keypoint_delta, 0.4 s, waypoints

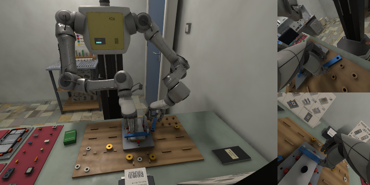R -29 442 511, 2 100 -3, 22 -3 -97, 28, tips 15 29 134, 26 73 135, 7 72 135, -11 43 71. L 99 497 646, -3 100 1, 97 3 -24, 29, tips 15 -28 134, 26 -73 136, 7 -73 135, -11 -43 71. Base. Camera 544, 0 45 89, 100 -1 0

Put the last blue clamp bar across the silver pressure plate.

R353523456503498515547498527t500500500m500500500r500500500 L498501500500500499500501499t500500500r500500500 B500500500
